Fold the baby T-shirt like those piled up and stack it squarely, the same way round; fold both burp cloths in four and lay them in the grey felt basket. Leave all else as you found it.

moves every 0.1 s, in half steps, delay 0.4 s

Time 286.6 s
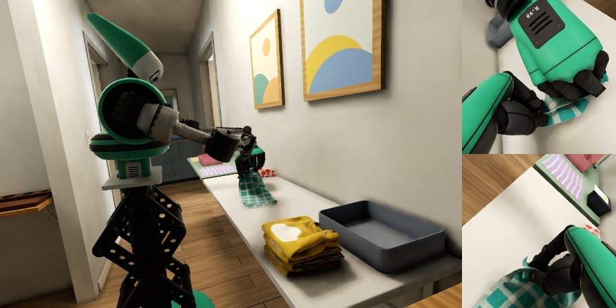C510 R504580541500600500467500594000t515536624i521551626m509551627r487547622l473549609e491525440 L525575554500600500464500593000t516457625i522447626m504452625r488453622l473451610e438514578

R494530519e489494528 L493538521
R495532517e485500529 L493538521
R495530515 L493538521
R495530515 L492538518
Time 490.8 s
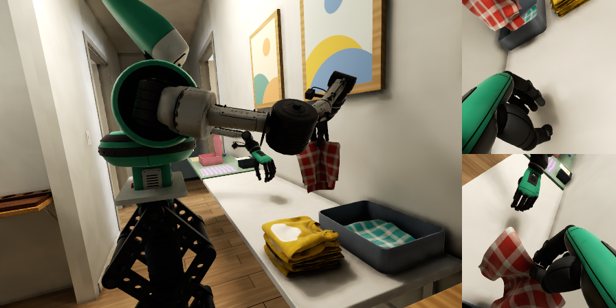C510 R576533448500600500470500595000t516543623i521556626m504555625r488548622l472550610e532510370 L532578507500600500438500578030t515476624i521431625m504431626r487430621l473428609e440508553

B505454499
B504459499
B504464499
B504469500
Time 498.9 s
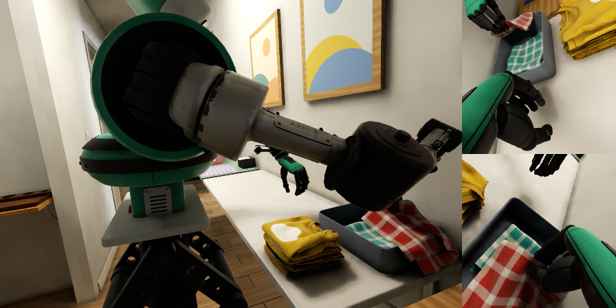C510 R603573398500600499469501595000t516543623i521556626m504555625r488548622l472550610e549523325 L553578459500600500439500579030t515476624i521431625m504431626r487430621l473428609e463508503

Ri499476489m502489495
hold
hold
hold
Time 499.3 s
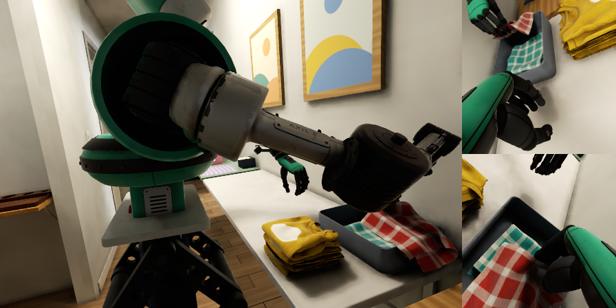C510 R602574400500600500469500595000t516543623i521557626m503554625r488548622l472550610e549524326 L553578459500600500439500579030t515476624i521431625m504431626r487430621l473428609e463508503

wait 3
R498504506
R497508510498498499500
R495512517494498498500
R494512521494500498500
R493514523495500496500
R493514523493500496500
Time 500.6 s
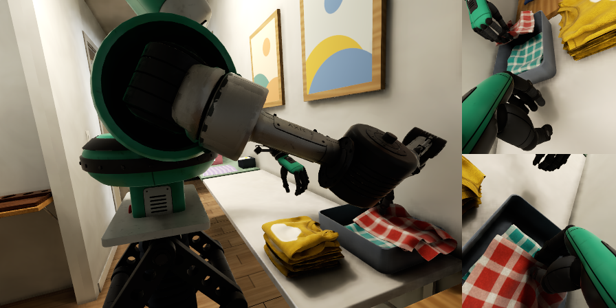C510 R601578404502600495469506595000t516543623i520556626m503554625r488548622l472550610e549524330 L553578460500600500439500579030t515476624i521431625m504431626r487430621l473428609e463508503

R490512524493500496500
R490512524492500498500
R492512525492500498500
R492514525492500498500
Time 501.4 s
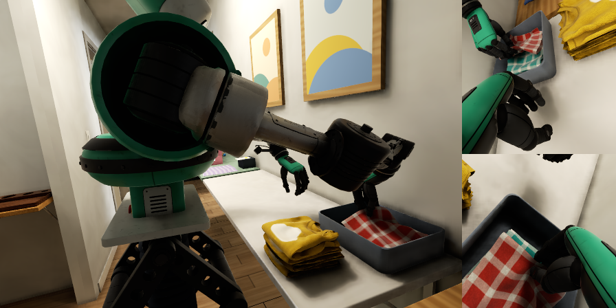C510 R598584415505599484469517593000t516543623i520556626m503554625r488548622l472550610e548522342 L553578459500600500439500579030t515476624i521431625m504431626r487430621l473428609e463508503

R492518520496500499500
R492518519496500499500
R495514515497500497500
R496510511
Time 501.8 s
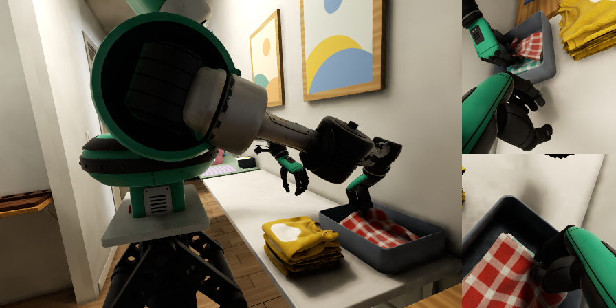C510 R596588420506598480469521593000t516543623i520556626m503554625r488548622l472550610e546521349 L553578459500600500439500579030t515476624i521431625m504431626r487430621l473428609e463508503

hold
hold
hold
hold
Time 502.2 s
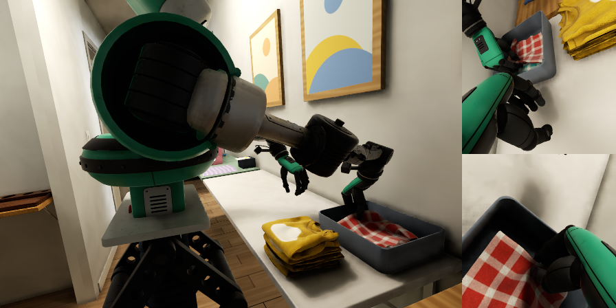C510 R595592423508597477470524592000t516543623i520556626m503554625r488548622l472550610e544520356 L553578460500600500439500579030t515476624i521431625m504431626r487430621l473428609e463508503

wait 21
R500502500502500501500t503522489i500484493m501495497r499504500l499504500e504492499
R501504498505500504500t500502498i501498498m501505499r499512500l499509500e506494495
R501504496511500505500t499486501i501508499m501511500r500516500l501514500e506502487
R501506498515500505500t499483502i500510499m501511500r501511500l500513500
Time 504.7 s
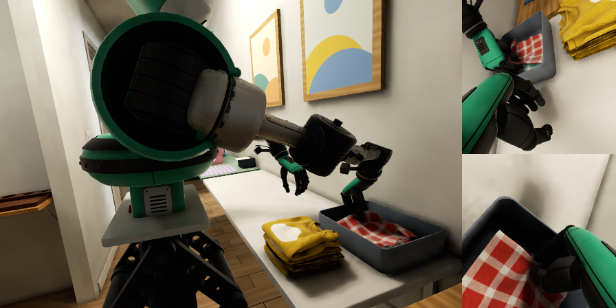C510 R595592424508597477470524592000t516543623i520556626m503554625r488548622l472550610e543520357 L553578460500600500439500579030t515476624i521431625m504431626r487430621l473428609e463508503

R501504496515500505500t499483502i500510500m500509500r500508500l500507500
R499502498515500507500t500493501i500504500m500503500r500504500l500505500
R500498500515500505500t500499500
R500498500515500505500
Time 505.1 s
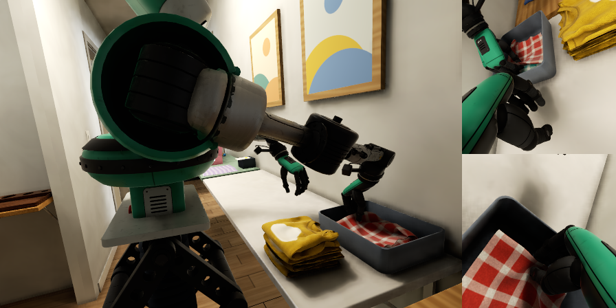C510 R595593424506598481469520593003t516541622i521558625m504559625r487559622l472559610e544519356 L553578460500600500439500579030t515476624i521431625m504431626r487430621l473428609e463508503

R498498499513500504500
R500496500513500504500t500501500
R500498500511500505500
R500498500509500505500
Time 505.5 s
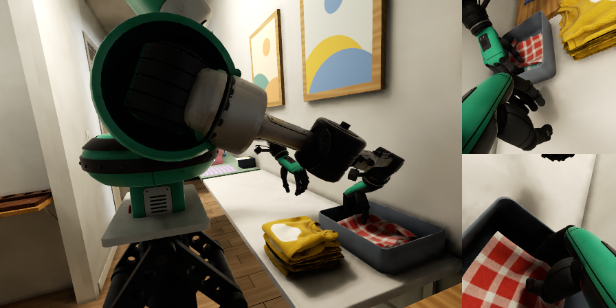C510 R595593424502600493469508595026t515526624i521567625m504567625r487566622l472568610e545522352 L553578460500600500438500579030t515476624i521431625m504431626r487430621l473428609e463508503

hold
hold
R498486499
R498470499
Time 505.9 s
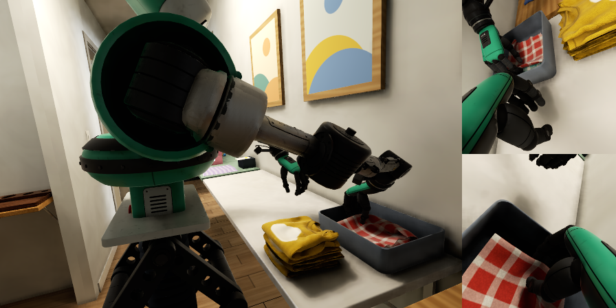C510 R595593424499600502469497595024t515527624i521567625m504567625r488567622l472568610e545523349 L553578459500600500439500579030t515476624i521431625m504431626r487430621l473428609e463508503

R499456498
R499444496500502500500
R499438489498502499500
R497440482496504499500e517484453
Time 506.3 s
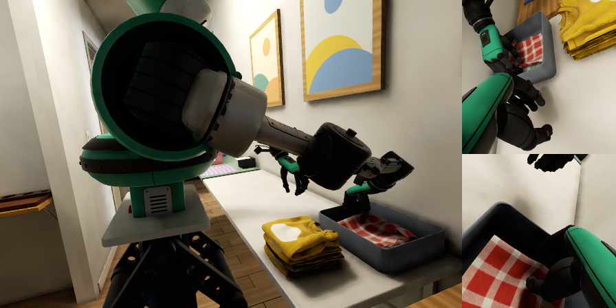C510 R594591425498600505469495595024t515527624i521567625m504567625r488567622l472568610e545524348 L553578460500600500439500579030t515476624i521431625m504431626r487430621l473428609e463508503

R496444474494508498500
R494448465494508498500
R493454460496508499500
R494460458498510499500
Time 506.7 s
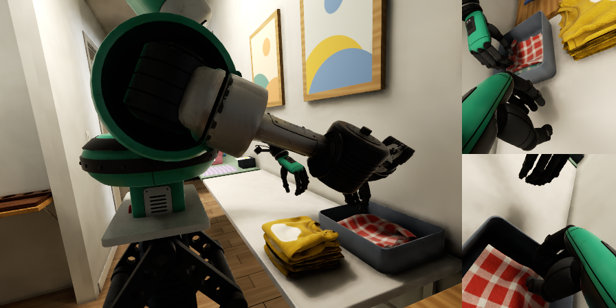C510 R594580423499600504469496595024t515527624i521567625m504567625r488567622l472568610e548523341 L553578460500600500439500579030t515476624i521431625m504431626r487430621l473428609e463508503

R493466456500510500500
R492470451500512500500
R493472448499512502500
R492474445499512502500
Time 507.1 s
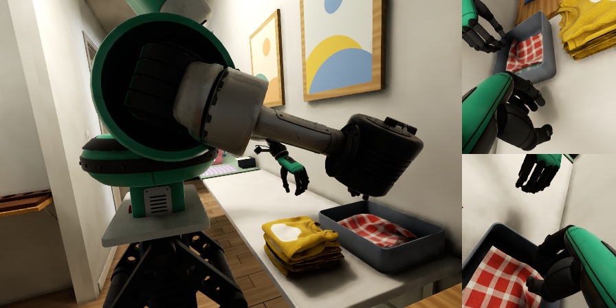C510 R593569416501600500475500597024t515527624i521567625m504567625r488567622l472568610e551520328 L553578459500600500439500579030t515476624i521431625m504431626r487430621l473428609e463508503

R489478440499514502500
R490484438499514502500e485490433
R493488448500512500500
R495494461500508500500
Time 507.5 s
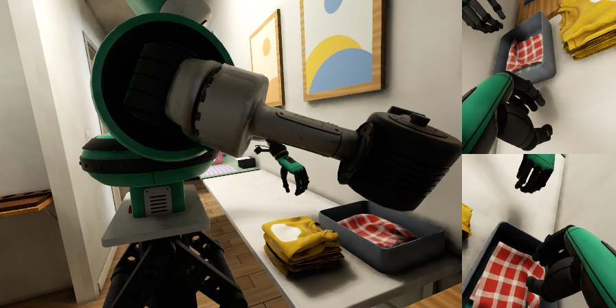C510 R592562406501600500484500599024t515527624i521567625m504567625r488567622l472568610e550519315 L553578460500600500439500579030t515476624i521431625m504431626r487430621l473428609e463508503

R496498480499504502500
hold
hold
hold
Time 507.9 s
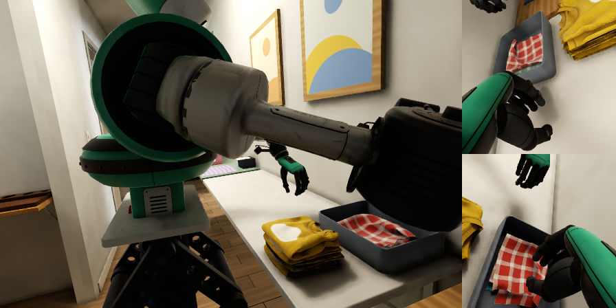C510 R590558393501600500494500600024t515527624i521567625m504567625r488567622l472568610e547518301 L553578459500600500438500579030t515476624i521431625m504431626r487430621l473428609e463508503

R504500493500498500500t500496500i500503500m500503500r500504500l500504500
R509502486500496500500t500491500i500509500m500509500r500509500l500510500
R513506479498492499500t500486500i500514500m500514500r500514500l501512500
R513508477498490499500t500483500i500517500m500517500r500516500l500516499
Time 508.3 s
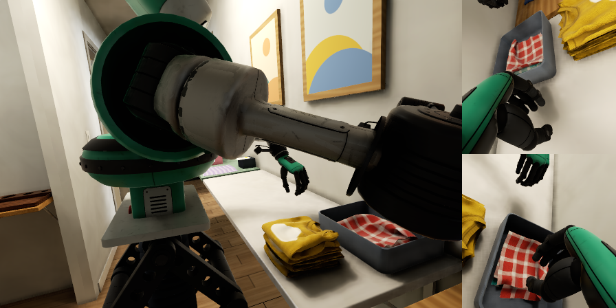C510 R589558391500600500495500600024t515527624i521567625m504567625r488567622l472568610e546518299 L553578460500600500438500579030t515476624i521431625m504431626r487430621l473428609e463508503

R514508475498490499500t500482500i500517500m500517500r500518500l500516498
R514510475498490501500t500485500i500514500m500514500r500514500l500513497
R515512477498490501500t500491500i500508500l500506498
R512512481498492499500l500502499
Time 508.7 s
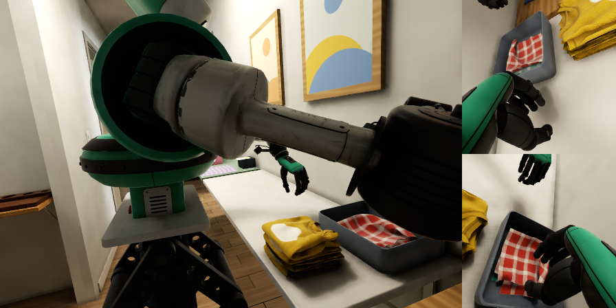C510 R591558388501600499492501600041t515519624i521575625m504575625r488575622l473578610e545518298 L553578459500600500438500579030t515476624i521431625m504431626r487430621l473428609e463508503

R512514483498492499500
R512516483496492499500
R511514485496492499500
R510514486498494499500
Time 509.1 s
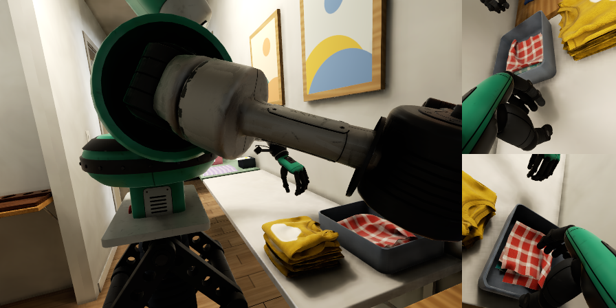C510 R594561383500600498484502599078t515500624i521594625m504594625r487594622l473593608e546518298 L553578459500600500438500579030t515476624i521431625m504431626r487430621l473428609e463508503

R508518488498494499500
R507518490498494499500
R507520492498494499500
R506522494498494499500
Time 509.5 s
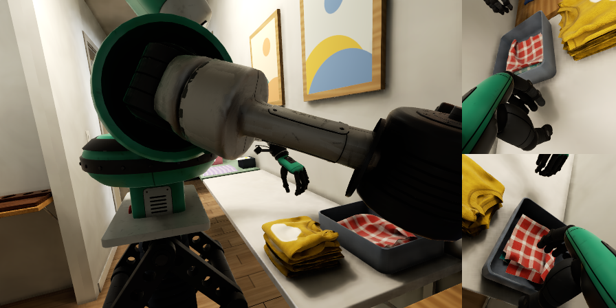C510 R597564379501600496479504598080t515499624i521594625m504594625r487595622l473593608e546518299 L553578459500600500438500579030t515476624i521431625m504431626r487430621l473428609e463508503

R506524494498494499500
R506524494498496499500
R506526495496496499500
R505528497
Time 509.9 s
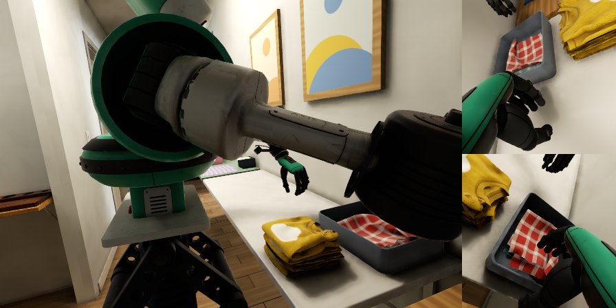C510 R599568377502600495474505596080t515499624i521594625m504594625r487595622l473593608e546519301 L553578459500600500438500579030t515476624i521431625m504431626r487430621l473428609e463508503

R502522499498498499500
R502516499500498500500
R500508500500498500500
R500502500
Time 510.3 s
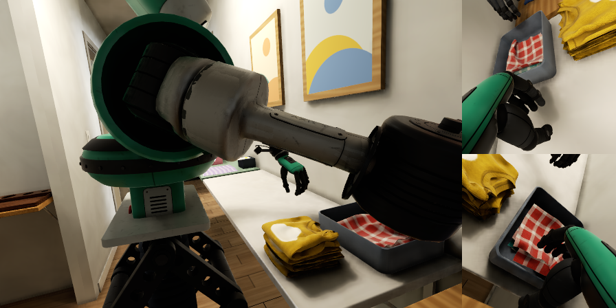C510 R600574375502600493471507595080t515499624i521594625m504594625r487595622l473593608e546520303 L553578459500600500439500579030t515476624i521431625m504431626r487430621l473428609e463508503

hold
hold
hold
R500504500
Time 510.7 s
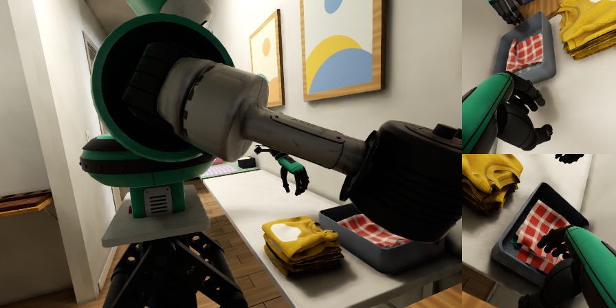C510 R601578375502600493469508595080t515499624i521594625m504594625r487595622l473593608e546522304 L553578459500600500439500579030t515476624i521431625m504431626r487430621l473428609e463508503

R500508500
R500510500
R500510500
R498512499
R498512499
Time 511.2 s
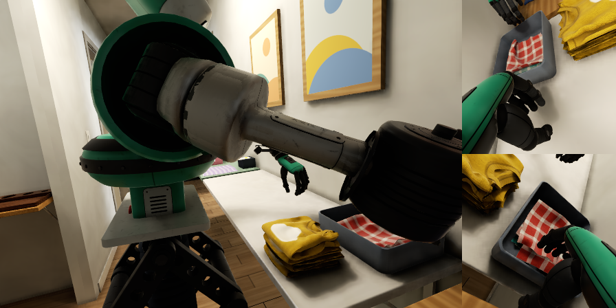C510 R601578375502600492469508595080t515499624i521594625m504594625r487595622l473593608e546522304 L553578459500600500438500579030t515476624i521431625m504431626r487430621l473428609e463508503

R500510500
R500510500
R498512499
R498512499
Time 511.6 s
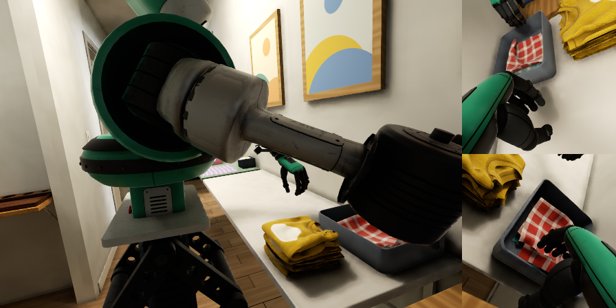C510 R601581375502600492469508595080t515499624i521594625m504594625r487595622l473593608e546522305 L553578459500600500439500579030t515476624i521431625m504431626r487430621l473428609e463508503

R500510500e502496501
R500510500
R501510498
R500512500
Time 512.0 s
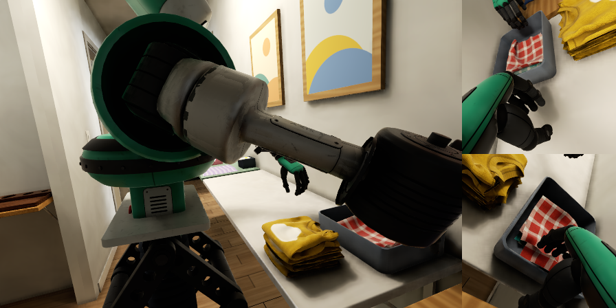C510 R600583375502600492469508595080t515499624i521594625m504594625r487595622l473593608e546523305 L553578460500600500439500579030t515476624i521431625m504431626r487430621l473428609e463508503

R500510500
R500510500
R500510500
R500510500
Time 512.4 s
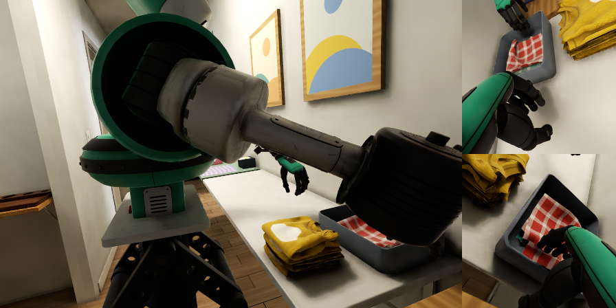C510 R601586375502600492469508595080t515499624i521594625m504594625r487595622l473593608e546523306 L553578460500600500438500579030t515476624i521431625m504431626r487430621l473428609e463508503

R498512499
R498512499
R500510500
R500508500
